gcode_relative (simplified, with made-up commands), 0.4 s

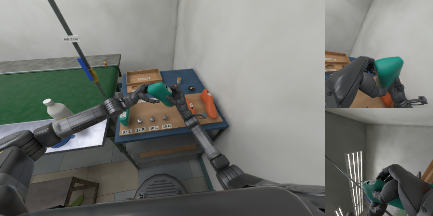R 475 -72 1090, -3 81 58, 92 -21 33, 30, tips 15 24 124, 21 68 125, 4 70 124, -12 71 121, -27 81 110. L 487 -17 1069, -5 -95 -30, -95 14 -29, 60, tips 15 -9 124, 21 -85 125, 4 -84 126, -13 -85 122, -28 -86 110. Base. Head -5 50. Camera 71 -6 1455, 64 -5 -77, -8 -100 0

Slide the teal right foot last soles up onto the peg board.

T1 G91 G1 X0.1 Y-0.3 Z0.0 A0.0 B0.0 C0.0 S15.3
T2 G91 G1 X-1.9 Y-14.2 Z3.1 A0.0 B0.0 C0.0 S45.6
T2 M100 (thumb) 0.2 -5.6 0.0
T2 M100 (index) 0.0 6.8 0.0
T2 M100 (middle) 0.0 8.1 0.1
T2 M100 (ring) 0.0 6.8 0.0
T2 M100 (little) 0.2 7.0 -0.2
